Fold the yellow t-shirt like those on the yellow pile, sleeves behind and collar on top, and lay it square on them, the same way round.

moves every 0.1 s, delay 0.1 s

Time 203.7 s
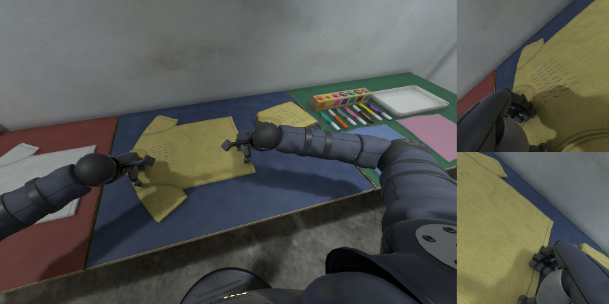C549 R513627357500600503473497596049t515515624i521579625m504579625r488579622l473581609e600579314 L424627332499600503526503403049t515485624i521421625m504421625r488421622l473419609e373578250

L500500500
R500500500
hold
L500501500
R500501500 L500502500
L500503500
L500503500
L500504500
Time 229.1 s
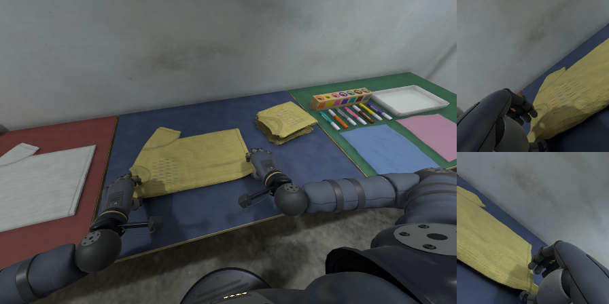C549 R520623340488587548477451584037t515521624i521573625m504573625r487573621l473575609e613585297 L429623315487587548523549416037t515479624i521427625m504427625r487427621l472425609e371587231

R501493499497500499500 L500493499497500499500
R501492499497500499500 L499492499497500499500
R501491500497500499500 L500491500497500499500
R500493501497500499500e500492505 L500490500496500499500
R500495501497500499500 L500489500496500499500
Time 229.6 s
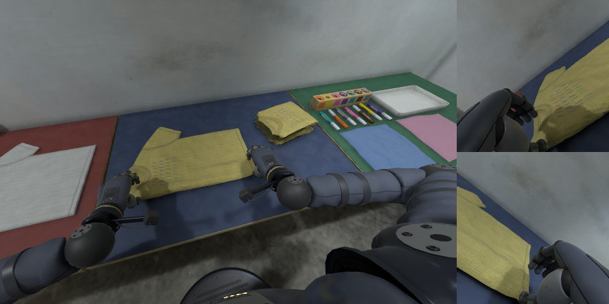C549 R521619340489589543477455586037t515521624i521573625m504573625r487573621l473575609e613583299 L430619315489590543524544413037t515479624i521427625m504427625r487427621l472425609e370584232

R500497501 L500492500
L500497500499500500500
hold
hold
R497496509497500499500t500495500i500504500m500505500r500505500l500505500 L497497509497500500500t500505500i500496500m500495500r500495500l500495500
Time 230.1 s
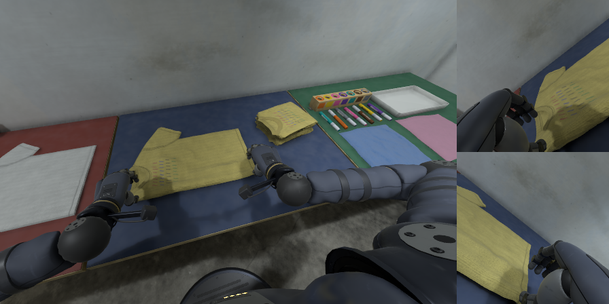C549 R521619340489590541476457587037t515521624i521573625m504573625r487573621l473575609e613581300 L430617315490591539524541412037t515479624i521427625m504427625r487427621l472425609e370583233

R494491518493499499500t500494500i500506500m500506500r500507500l500507500 L495493519494500499500t500506500i500495500m500494500r500494500l500493500
R493490523492499498500 L495492524493500498500
R493491523492500498500 L495493523493500498500e501490519
R493492522492500498500 L495494522493500498500
R493494521493500498500 L495494522493500498500
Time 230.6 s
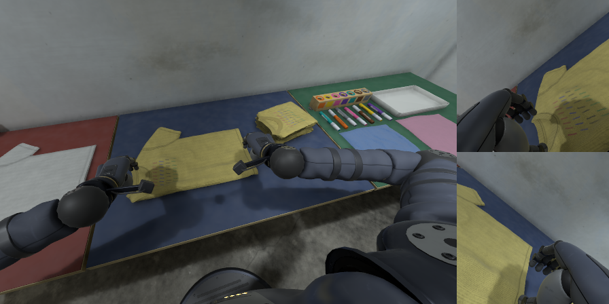C549 R518615349492595530475469592048t515515624i521579625m504579625r487580621l473581609e610579305 L427614324492595529525530408048t515485624i521422625m504421625r487421621l472419609e370579240

R493496521493500498500 L496496522494500498500
R494497522493500498500 L495498522494500498500
R493499522493500499500e488494513 L495499522494500498500
R493500522494500499500 L495500523494500499500
R493502524494500498500 L495503524494500499500
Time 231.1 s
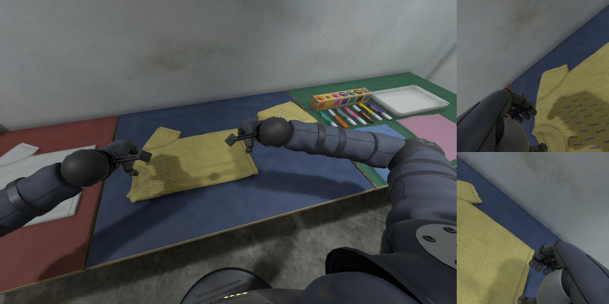C549 R514613360495598517474482595049t515515624i521579625m504579625r487580621l473581609e603577312 L425613336496598517526518405048t515485624i521422625m504421625r487421621l472419609e372577249

R493503524494500498500 L494504525494500498500
R493504523494500499500 L494505524494500498500
R493505521495500499500 L495505522495500499500
R494506518496500499500 L496506518496500499500e507496514
R496506515496500499500 L497507515496500499500
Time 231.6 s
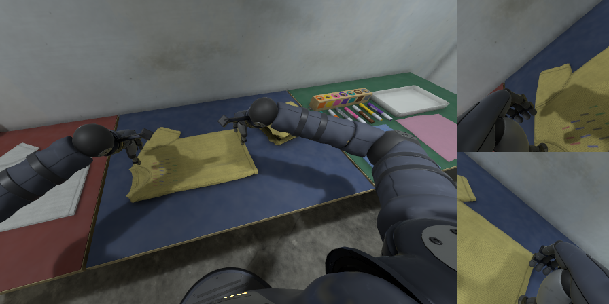C549 R510615372498600506473494596049t515515624i521579625m504579625r487580621l473581609e595577318 L422615348498600506526507404048t515485624i521422625m504421625r487421621l472419609e377576258

R497507512497500499500 L497507512497500499500
R497508509498500499500 L498508509497500499500
R498509507498500499500 L498510507
R498510506498500499500 L498511506498500500500
R498512505 L499512505
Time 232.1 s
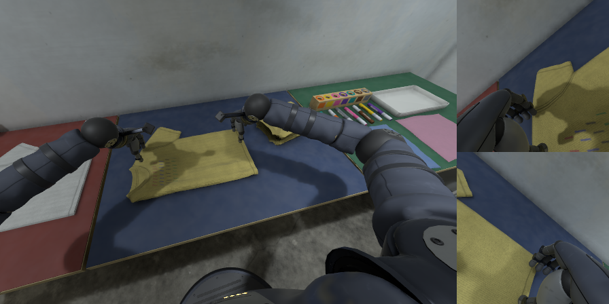C549 R509620377500600500473500596049t515515624i521579625m504579625r487580621l473581609e590578321 L421620353500600501526501403048t515485624i521422625m504421625r487421621l472419609e380576263

R499512503499500500500 L499511504
R500507501 L499507501
R500502500 L500502500
hold
hold
